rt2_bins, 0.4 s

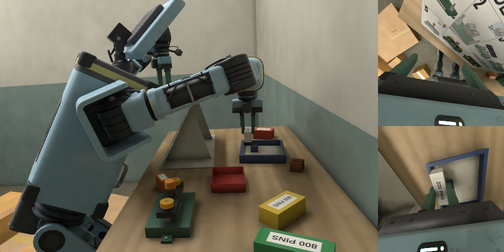R 564 -91 946, 0 0 -100, 83 -55 0, 26. L 324 170 1123, 0 0 -100, 0 -100 0, 110. Base. Camera -34 -1090 1261, 33 91 -24, 93 -36 -8

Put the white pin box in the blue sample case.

0 126 132 121 128 128 129 220 128 128 128 128 128 128 0 128 128 128
